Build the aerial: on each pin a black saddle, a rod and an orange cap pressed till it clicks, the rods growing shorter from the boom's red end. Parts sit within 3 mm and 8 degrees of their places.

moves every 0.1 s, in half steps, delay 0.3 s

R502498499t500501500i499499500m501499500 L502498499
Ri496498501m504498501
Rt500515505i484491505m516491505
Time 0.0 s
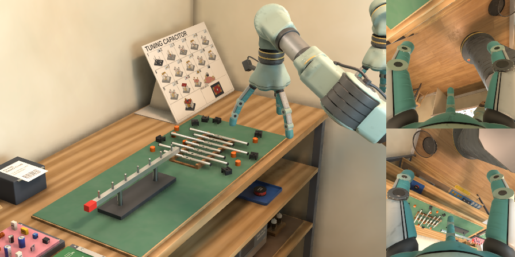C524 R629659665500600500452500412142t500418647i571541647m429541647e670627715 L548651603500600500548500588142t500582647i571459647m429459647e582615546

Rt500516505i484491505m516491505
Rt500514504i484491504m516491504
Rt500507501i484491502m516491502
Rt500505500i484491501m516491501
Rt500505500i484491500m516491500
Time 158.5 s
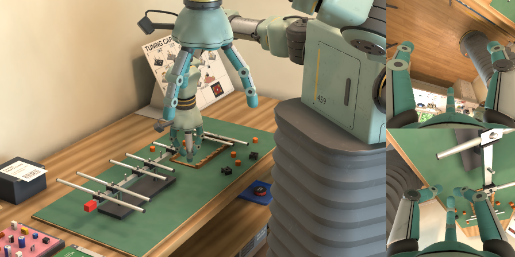C524 R503698656506599510486491599020t500473647i512507646m489507647e518619712 L506594493500600500462500592142t500582647i571459647m429459647e573559482

R598550592489458505500
R579550576490464504500
R553544548493472504500
R528538527495482503500
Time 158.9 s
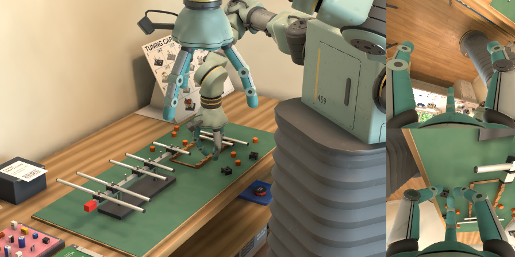C524 R519705673503600504463497593020t500473647i512507646m489507647e541615726 L506594493500600500462500592142t500582647i571459647m429459647e572559482

R513526511497488502500
R507516503
hold
hold
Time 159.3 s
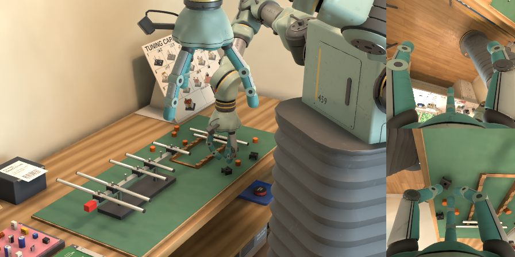C524 R527712680500600500451500587020t500473647i512507646m489507647e552610730 L506594493500600500462500592142t500582647i571459647m429459647e572559483

R502498499
hold
hold
hold
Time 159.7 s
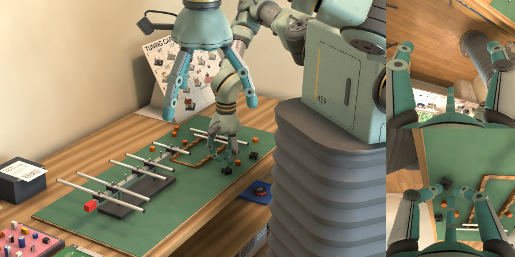C524 R527714681500600500448500586020t500473647i512507646m489507647e551610730 L506594493500600500462500592142t500582647i571459647m429459647e572559483

hold
hold
R502498496
hold
R502498496
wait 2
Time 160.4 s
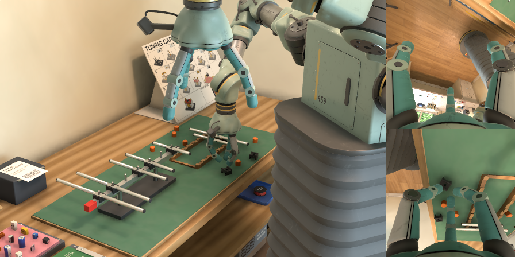C524 R527714681500600500448500586020t500473647i512507646m489507647e551610730 L506594493500600500462500592142t500582647i571459647m429459647e572559483

Rt500494499
hold
Rt500493500
Rt500491500
hold
Rt500495500
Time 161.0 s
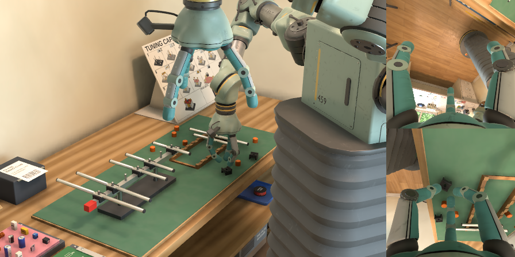C524 R527714680500600500448501586023t500469646i512507646m489507647e551610729 L506594493500600500462500592142t500582647i571459647m429459647e572559483

hold
hold
hold
R502510499
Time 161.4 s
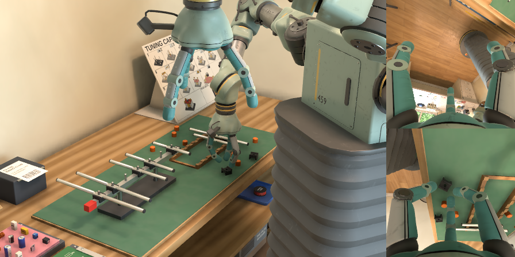C524 R527714680500600500448501586029t500461646i512507646m489507647e551610729 L506594493500600500462500592142t500582647i571459647m429459647e572559483

R500524500
R503534501
R503534501
R503528501
R502518499
hold
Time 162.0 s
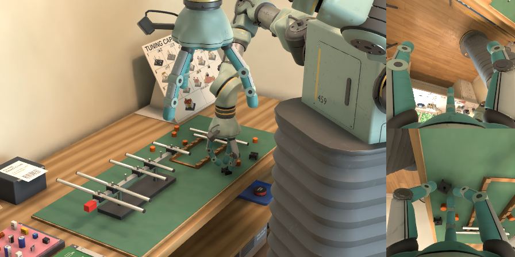C524 R527718680500600500448501586029t500460646i512507646m489507647e549612729 L506594493500600500462500592142t500582647i571459647m429459647e572559483

R502502499501500502500
hold
hold
hold
